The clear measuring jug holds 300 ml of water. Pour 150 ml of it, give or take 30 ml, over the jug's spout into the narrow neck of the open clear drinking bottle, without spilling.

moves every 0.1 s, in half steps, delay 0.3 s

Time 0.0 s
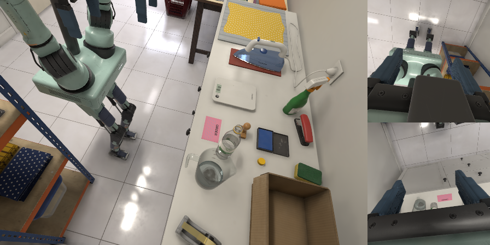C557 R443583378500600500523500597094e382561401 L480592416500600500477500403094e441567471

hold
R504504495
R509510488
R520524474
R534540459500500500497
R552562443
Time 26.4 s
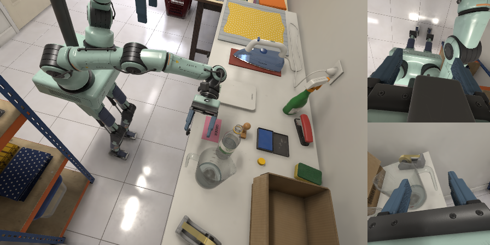C557 R527650337471532410406509534070e470619391 L480592416500600500477500403094e441567471

hold
hold
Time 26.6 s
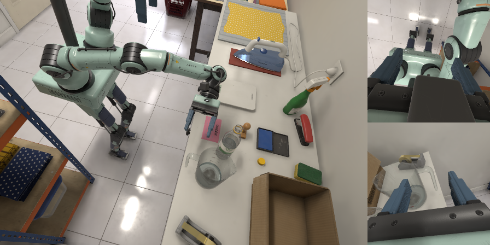C557 R527650337471532410406509534070e470619391 L480592416500600500477500403094e441567471

hold
hold
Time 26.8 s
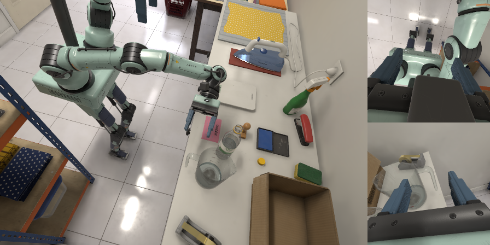C557 R527650337471532410406509534070e470619391 L480592416500600500477500403094e441567471

hold
hold
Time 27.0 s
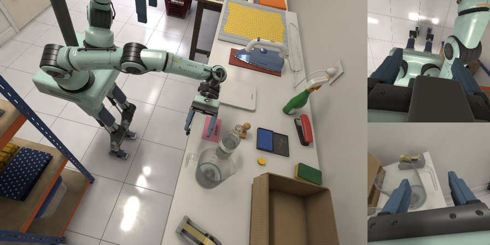C557 R527650337471532410406509534070e470619391 L480592416500600500477500403094e441567471

hold
hold
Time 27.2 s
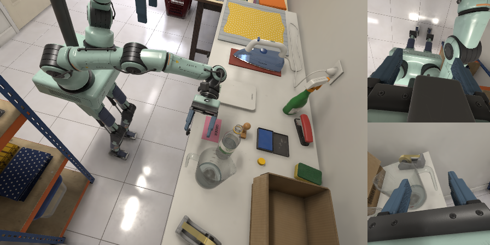C557 R527650337471532410406509534070e470619391 L480592416500600500477500403094e441567471

hold
hold
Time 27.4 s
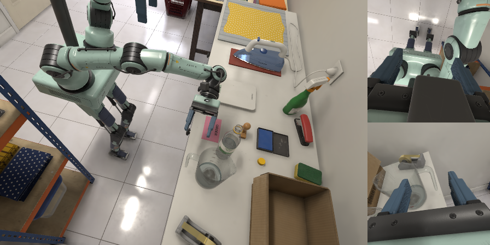C557 R527650337471532410406509534070e470619391 L480592416500600500477500403094e441567471

hold
hold
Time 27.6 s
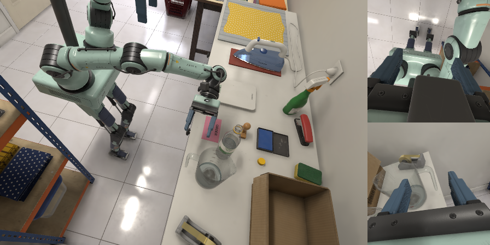C557 R527650337471532410406509534070e470619391 L480592416500600500477500403094e441567471

hold
hold
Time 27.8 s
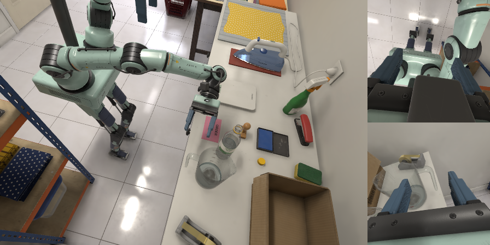C557 R527650337471532410406509534070e470619391 L480592416500600500477500403094e441567471

hold
hold
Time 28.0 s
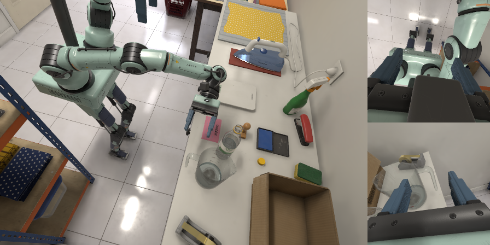C557 R527650337471532410406509534070e470619391 L480592416500600500477500403094e441567471

hold
hold
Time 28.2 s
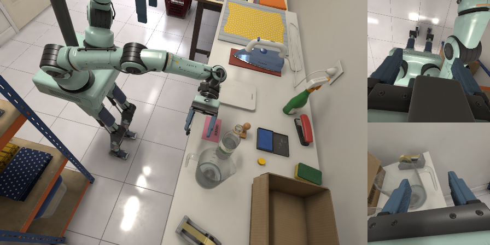C557 R527650337471532410406509534070e470619391 L480592416500600500477500403094e441567471

hold
hold
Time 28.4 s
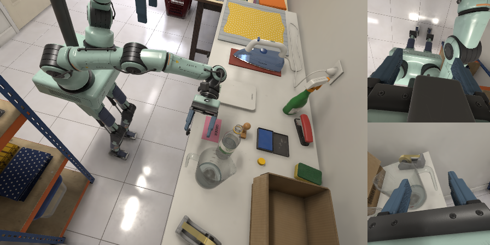C557 R527650337471532410406509534070e470619391 L480592416500600500477500403094e441567471

done
